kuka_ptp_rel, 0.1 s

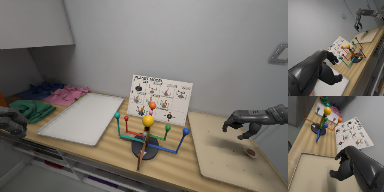R joints -31 59 86 112 104 -103 -29, 259 -514 945, 2 1 -100, 87 49 2, 23, tips 15 20 124, 16 73 126, 6 43 75, -10 41 66, -21 39 60. L joints 75 65 -21 124 117 -72 -6, 374 168 1079, 16 -39 -91, -33 84 -42, 42, tips 15 -18 124, 24 -75 125, 6 -75 125, -10 -40 66, -22 -39 59. Torso joints 174. Base. Head -23 23. Camera 169 -37 1275, 77 -36 -53, -38 -92 7

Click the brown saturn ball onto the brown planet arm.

R: PTP_REL {A1 -2.46, A2 -0.58, A3 1.20, A4 -3.54, A5 -0.82, A6 0.67, A7 -2.99}
R: GRIP(15.7)
R: SET_thumb({thumb_x 0.0, thumb_y 6.5, thumb_z 0.0})
R: SET_index({index_x 0.2, index_y -6.8, index_z -1.0})
R: SET_middle({middle_x 0.0, middle_y -0.1, middle_z -2.1})
R: SET_ring({ring_x 0.0, ring_y 0.0, ring_z -1.2})
R: SET_little({little_x -0.3, little_y 1.0, little_z -1.0})
L: PTP_REL {A1 -0.05, A2 0.01, A3 -0.01, A4 0.01, A5 -0.01, A6 0.03, A7 -0.02}
L: GRIP(42.3)
